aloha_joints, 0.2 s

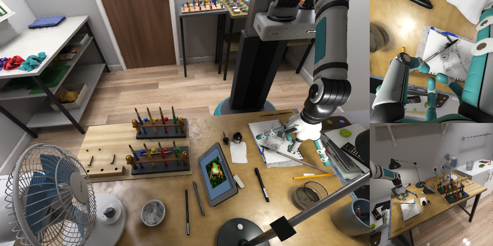R joints 10 62 60 0 58 -160, 745 -119 97, 0 0 -100, -87 50 0, 22, tips 0 -19 133, 113 -37 129, 11 15 132, -11 15 133, -113 -37 129. Torso joints 698. Base. Camera 1112 -471 668, -65 -7 -76, -2 100 -7
[0.172, 1.090, 1.045, -0.003, 1.005, -2.790, 0.14, 0.000, -0.019, 0.133, 0.113, -0.037, 0.129, 0.011, 0.015, 0.132, -0.011, 0.015, 0.133, -0.113, -0.037, 0.129, 0.698, 0.000, 0.000, 0.000]

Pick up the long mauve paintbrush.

[0.171, 1.124, 1.030, -0.004, 0.988, -2.794, 0.14, 0.000, -0.019, 0.133, 0.113, -0.037, 0.129, 0.011, 0.015, 0.132, -0.011, 0.015, 0.133, -0.113, -0.037, 0.129, 0.699, 0.000, 0.000, 0.000]
